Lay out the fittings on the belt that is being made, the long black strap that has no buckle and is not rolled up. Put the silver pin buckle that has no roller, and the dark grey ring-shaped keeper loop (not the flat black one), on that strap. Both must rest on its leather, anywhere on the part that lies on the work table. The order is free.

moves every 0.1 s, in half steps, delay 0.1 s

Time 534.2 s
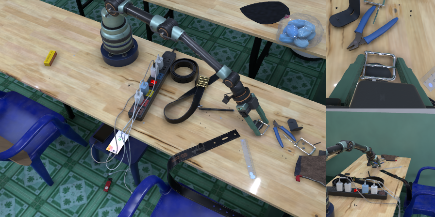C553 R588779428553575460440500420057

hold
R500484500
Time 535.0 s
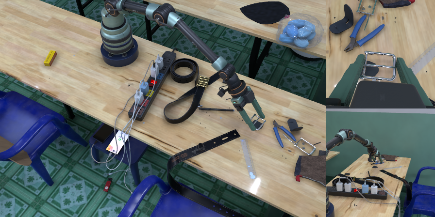C553 R574766423550575457434500425057

R399502466500514500500
R401504468501516502500
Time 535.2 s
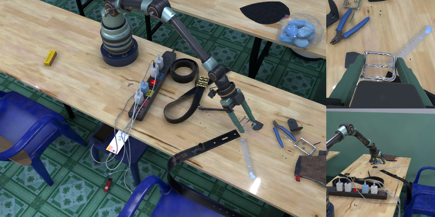C553 R566767421549574454431500427057

R408506467501514502500
R421514473501512502500
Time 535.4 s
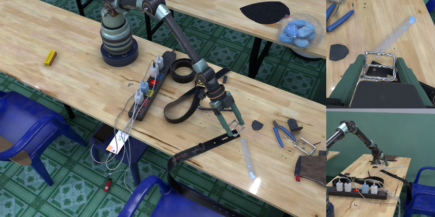C553 R554767417545575451427500432057

R438524479500510500500
R462536485500506500500
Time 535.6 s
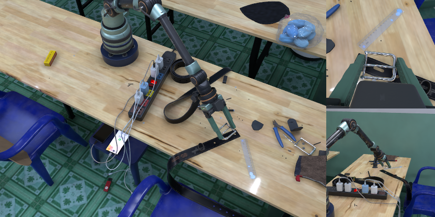C553 R548771415544575450424500434057

R484544493
R495538498
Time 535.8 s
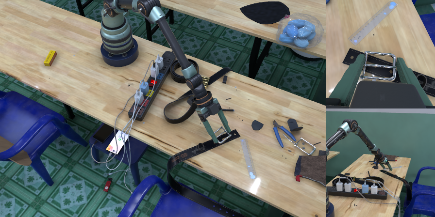C553 R547774414543575450424500435057

R497526499
R499512498
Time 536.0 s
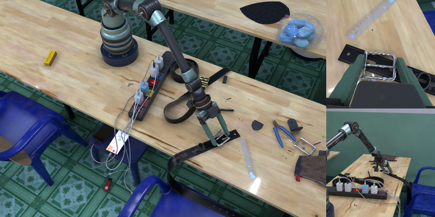C553 R547777414543575450424500435057

R500504500
hold
